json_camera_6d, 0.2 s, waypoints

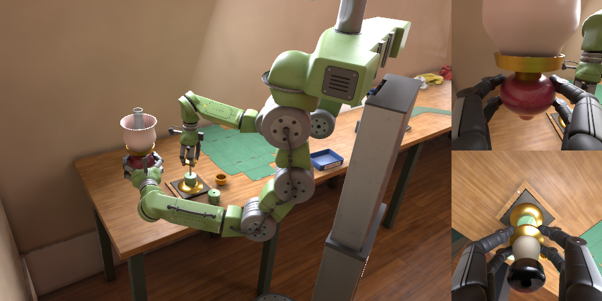R -144 40 1520, -5 85 52, 23 -49 84, 35, tips 19 -25 145, 18 25 145, -18 25 146, -18 -26 146. L -291 35 1284, -32 -51 80, 94 -13 30, 71, tips 19 45 147, 18 -43 146, -18 -41 147, -18 43 147. Base. Camera 972, 5 -85 -52
{"right": {"position": [-0.144, 0.040, 1.520], "rotation": [-0.973, -0.159, 0.170, 0.227, -0.495, 0.839], "gripper": 0.035, "thumb": [0.019, -0.025, 0.145], "index": [0.018, 0.025, 0.145], "middle": [-0.018, 0.025, 0.146], "ring": [-0.018, -0.026, 0.146]}, "left": {"position": [-0.291, 0.035, 1.284], "rotation": [0.046, -0.851, -0.523, 0.945, -0.133, 0.300], "gripper": 0.071, "thumb": [0.019, 0.045, 0.147], "index": [0.018, -0.043, 0.146], "middle": [-0.018, -0.041, 0.147], "ring": [-0.018, 0.043, 0.147]}, "base": [0.000, 0.000, 0.000]}

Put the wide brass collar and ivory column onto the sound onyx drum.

{"right": {"position": [-0.143, 0.041, 1.521], "rotation": [-0.973, -0.159, 0.170, 0.227, -0.495, 0.839], "gripper": 0.020, "thumb": [0.018, -0.004, 0.137], "index": [0.021, -0.006, 0.132], "middle": [-0.015, -0.006, 0.133], "ring": [-0.015, 0.005, 0.133]}, "left": {"position": [-0.290, 0.034, 1.283], "rotation": [0.047, -0.851, -0.524, 0.945, -0.133, 0.300], "gripper": 0.057, "thumb": [0.018, 0.023, 0.144], "index": [0.028, -0.008, 0.138], "middle": [-0.007, -0.008, 0.139], "ring": [-0.007, 0.007, 0.138]}, "base": [0.000, 0.000, 0.000]}
